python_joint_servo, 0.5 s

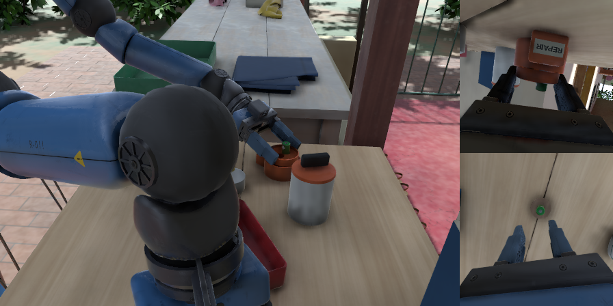R joints 44 32 75 -5 -97 -149, 481 -626 118, 7 -18 -98, -97 -25 -2, 42. L joints -20 32 38 79 -31 -91, 677 -128 53, 54 -75 -39, 81 59 0, 65. Torso joints 788. Base. Camera 466 -805 457, 12 85 -51, 99 -14 1
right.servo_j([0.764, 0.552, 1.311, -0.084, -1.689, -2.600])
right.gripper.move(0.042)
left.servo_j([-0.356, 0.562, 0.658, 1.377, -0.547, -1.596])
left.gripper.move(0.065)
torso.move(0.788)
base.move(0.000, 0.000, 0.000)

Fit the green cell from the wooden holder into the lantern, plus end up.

right.servo_j([0.799, 0.597, 1.213, -0.079, -1.630, -2.737])
left.servo_j([-0.359, 0.580, 0.603, 1.398, -0.538, -1.631])
left.gripper.move(0.055)
